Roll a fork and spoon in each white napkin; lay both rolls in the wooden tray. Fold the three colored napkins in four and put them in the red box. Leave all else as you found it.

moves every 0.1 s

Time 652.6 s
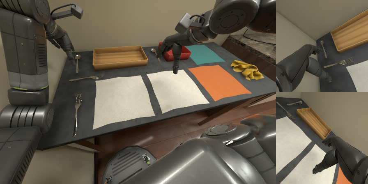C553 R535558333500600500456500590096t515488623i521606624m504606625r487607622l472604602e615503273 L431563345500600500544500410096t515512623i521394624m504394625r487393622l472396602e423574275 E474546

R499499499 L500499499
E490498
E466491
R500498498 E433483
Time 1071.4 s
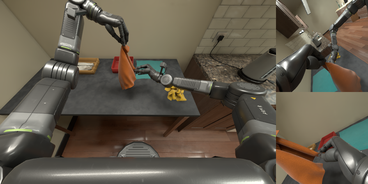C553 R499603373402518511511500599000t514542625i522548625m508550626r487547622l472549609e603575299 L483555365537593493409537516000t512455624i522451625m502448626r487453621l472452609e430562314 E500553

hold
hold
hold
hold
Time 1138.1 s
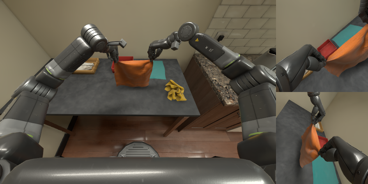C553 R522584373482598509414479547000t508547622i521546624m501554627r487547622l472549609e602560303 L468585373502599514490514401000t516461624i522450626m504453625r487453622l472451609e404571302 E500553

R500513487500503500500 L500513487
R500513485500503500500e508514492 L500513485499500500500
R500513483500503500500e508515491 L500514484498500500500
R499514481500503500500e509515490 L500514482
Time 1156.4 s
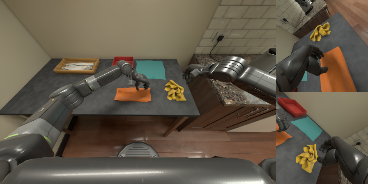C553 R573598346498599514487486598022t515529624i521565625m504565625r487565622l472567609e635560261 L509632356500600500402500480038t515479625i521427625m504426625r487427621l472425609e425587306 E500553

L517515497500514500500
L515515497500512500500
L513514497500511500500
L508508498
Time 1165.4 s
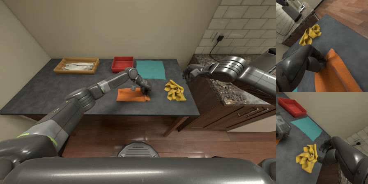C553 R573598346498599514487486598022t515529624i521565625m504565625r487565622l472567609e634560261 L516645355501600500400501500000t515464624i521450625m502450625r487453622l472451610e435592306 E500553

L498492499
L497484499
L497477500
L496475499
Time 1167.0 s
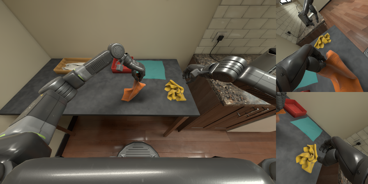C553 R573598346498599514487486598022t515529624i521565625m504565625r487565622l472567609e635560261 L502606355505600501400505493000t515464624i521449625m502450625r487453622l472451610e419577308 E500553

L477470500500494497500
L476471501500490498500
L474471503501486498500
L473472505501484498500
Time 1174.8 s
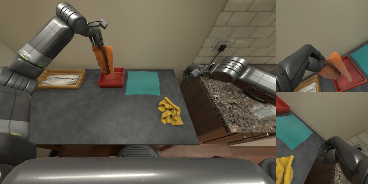C553 R573598346498599514487486598022t515529624i521565625m504565625r487565622l472567609e635560261 L446570388500598521500521402000t515464624i521449626m502450625r487453622l472451610e396558300 E500553

hold
hold
hold
hold
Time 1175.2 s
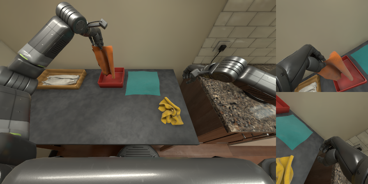C553 R573598346498599514487486598022t515529624i521565625m504565625r487565622l472567609e635560261 L446570388500598521500521402000t515464624i521449626m502450625r487453622l472451610e396558300 E500553

hold
hold
hold
hold
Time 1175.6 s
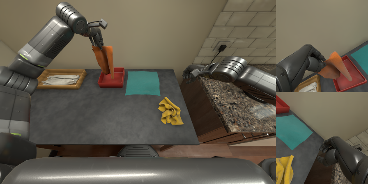C553 R573598346498599514487486598022t515529624i521565625m504565625r487565622l472567609e635560261 L446570388500598521500521402000t515464624i521449626m502450625r487453622l472451610e396558300 E500553

hold
hold
hold
hold
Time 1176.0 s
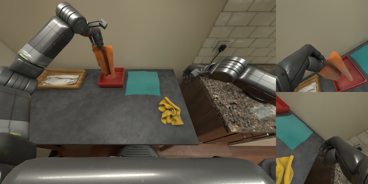C553 R573598346498599514487486598022t515529624i521565625m504565625r487565622l472567609e635560261 L446570388500598521500521402000t515464624i521449626m502450625r487453622l472451610e396558300 E500553

hold
hold
hold
hold
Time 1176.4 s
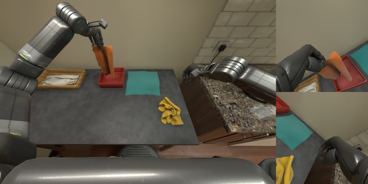C553 R573598346498599514487486598022t515529624i521565625m504565625r487565622l472567609e635560261 L446570388500598521500521402000t515464624i521449626m502450625r487453622l472451610e396558300 E500553

hold
hold
hold
L500499505
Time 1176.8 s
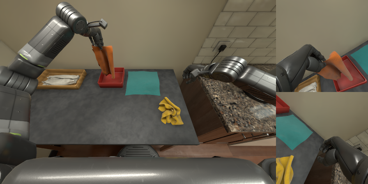C553 R573598346498599514487486598022t515529624i521565625m504565625r487565622l472567609e635560261 L446570388500598521500521402000t515464624i521449626m502450625r487453622l472451610e396558300 E500553

L501499512
L502500516501500500500
L503501516
L503501514
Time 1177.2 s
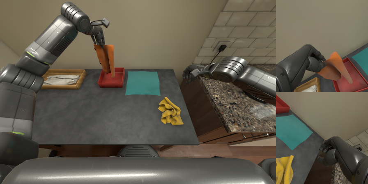C553 R573598346498599514487486598022t515529624i521565625m504565625r487565622l472567609e635560261 L447570394500598521500521402000t515464624i521449626m502450625r487453622l472451610e400558302 E500553

L502501514501500500500
L501502514
L501504514501499500500
L502504513
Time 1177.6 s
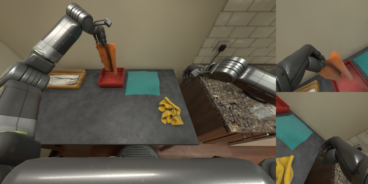C553 R573598346498599514487486598022t515529624i521565625m504565625r487565622l472567609e635560261 L448572400500598522500522402000t515464624i521449626m502450625r487453622l472451610e404558305 E500553

L501505512502500500500
L501506511
L500508510
L500508509
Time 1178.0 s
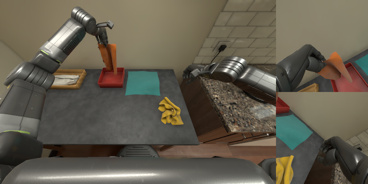C553 R573598346498599514487486598022t515529624i521565625m504565625r487565622l472567609e635560261 L448575405500597523500523403000t515464624i521449626m502450625r487453622l472451610e407559307 E500553

L500509507501499500500
L500512506
L499515505
L499520504
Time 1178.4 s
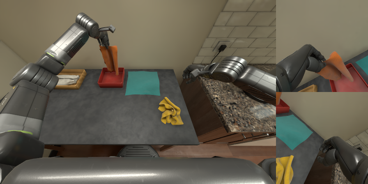C553 R573598346498599514487486598022t515529624i521565625m504565625r487565622l472567609e635560261 L449580408499597524500524403000t515464624i521449626m502450625r487453622l472451610e409561307 E500553

L499522503
L499523501
L499521499
L499520496e496507497
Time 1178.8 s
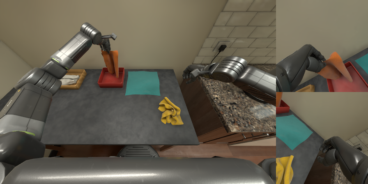C553 R573598346498599514487486598022t515529624i521565625m504565625r487565622l472567609e635560261 L449589409499597524501524403000t515464624i521449626m502450625r487453622l472451610e410565307 E500553

L499519492499500499500
L499517487
L499516484498500500500
L499516481
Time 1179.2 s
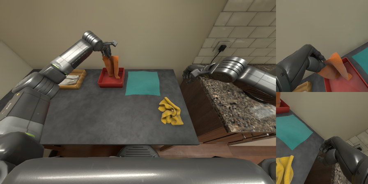C553 R573599346498599514487486598022t515529624i521565625m504565625r487565622l472567609e635560261 L449596404500597522501522403000t515464624i521449626m502450625r487453622l472451610e406569304 E500553

L498516481498500500500
L498516481
L498515483
L499514483499500500500
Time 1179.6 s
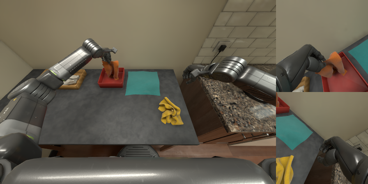C553 R573599346498599514487486598022t515529624i521565625m504565625r487565622l472567609e635560261 L448603397500598521501521402000t515464624i521449626m502450625r487453622l472451610e402573300 E500553

L499513484498500500500
L500512485
L499513486498500500500
L499512486498500500500
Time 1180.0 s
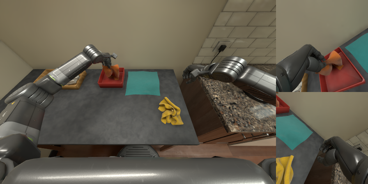C553 R573599346498599514487486598022t515529624i521565625m504565625r487565622l472567609e635560261 L448608392500598519501519402000t515464624i521449626m502450625r487453622l472451610e399576297 E500553

L499511486
L499511486498500500500
L498510487
L499509487
